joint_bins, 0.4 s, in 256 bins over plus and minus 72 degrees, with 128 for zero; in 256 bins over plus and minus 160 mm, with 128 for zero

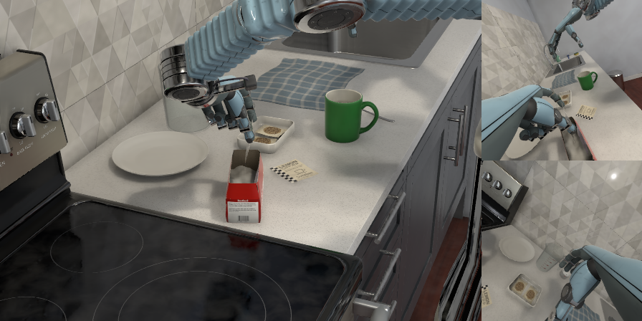R joints 57 64 -50 141 39 -93 81, 455 -127 1170, 0 0 -100, 100 0 0, 108, tips 16 23 126, 25 155 127, 7 155 127, -11 156 122, -28 156 103. L joints 88 67 -118 79 -3 52 91, 487 186 1073, -26 -8 -96, -31 95 0, 20, tips 29 -75 127, 26 -154 127, 7 -69 81, -9 -63 71, -20 -60 62. Torso joints 548. Camera -54 1335 1684, 38 -80 -47, -91 -42 -3

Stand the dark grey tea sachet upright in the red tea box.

128 128 128 128 128 128 128 255 128 128 128 128 128 128 128 128 128 128 128 128 128 128 128 117 122 131 121 130 126 121 11 128 128 128 128 128 128 128 128 128 128 128 128 128 128 128 128
